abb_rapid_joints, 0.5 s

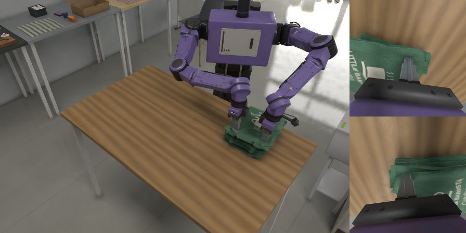R joints 70 11 109 78 -73 -119 38, 533 13 85, 3 5 -100, -90 44 -1, 0. L joints 107 23 55 73 -39 -81 -53, 592 140 85, -3 -4 -100, 90 -43 -1, 0. Torso joints 723. Base. Camera 1497 -89 941, -75 -14 -65, -17 98 -2
T_ROB_R: MoveAbsJ [69.9,11.2,109.1,78.2,-72.6,-119.2,37.9], vmax, fine, tool0;
T_ROB_R: g_MoveTo 0.0;
T_ROB_L: MoveAbsJ [106.9,22.5,54.8,72.8,-38.9,-80.9,-52.9], vmax, fine, tool0;
T_ROB_L: g_MoveTo 0.0;
Set_torso [722.8];
Set_base [0.0,0.0,0.0];

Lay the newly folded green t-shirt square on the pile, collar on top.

T_ROB_R: MoveAbsJ [69.9,11.9,108.9,79.0,-72.4,-119.1,38.5], vmax, fine, tool0;
T_ROB_L: MoveAbsJ [106.4,21.7,55.1,71.9,-38.7,-81.3,-53.9], vmax, fine, tool0;
